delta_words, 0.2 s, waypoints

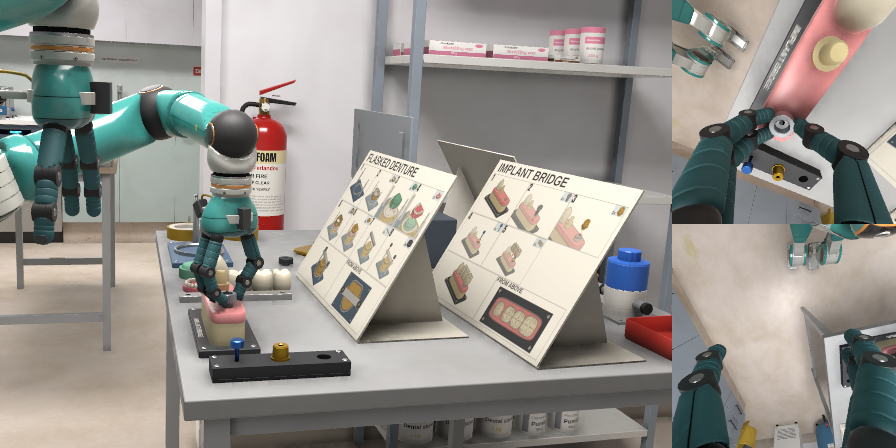R -265 141 761, 0 100 0, -8 0 100, 126, tips 0 -75 146, 12 74 147, -12 74 147. L -146 314 1112, 0 100 0, 74 0 68, 19, tips 0 18 145, 12 -18 146, -12 -18 146. Base. Camera 398, 1 18 98, 100 -5 0

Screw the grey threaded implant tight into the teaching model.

R right 0 L right 1 near 1 cw 27 close 15t500489496i500509497m500509497 B500500500
